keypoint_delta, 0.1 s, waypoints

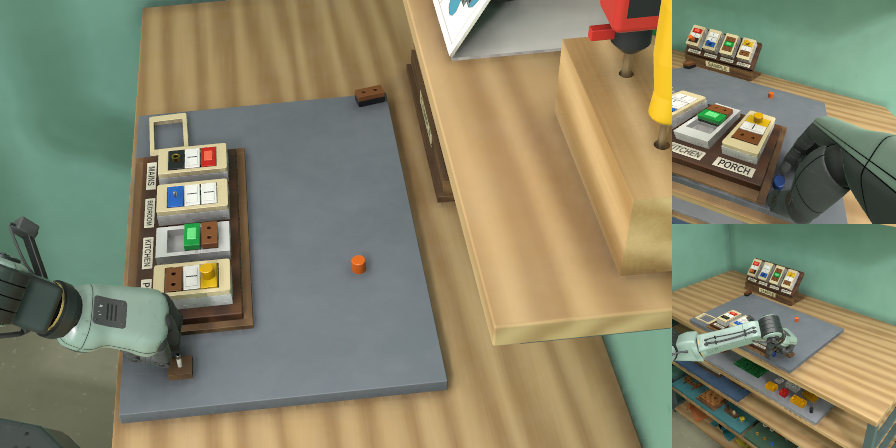R -288 1034 919, 0 93 38, 100 0 0, 15, tips 20 32 148, 21 79 150, 8 52 89, -14 48 80. Camera 1071, -3 68 73, 100 5 0

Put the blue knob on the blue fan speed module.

R500501500515500500485500500t500512500i501492500m500500500r500500500
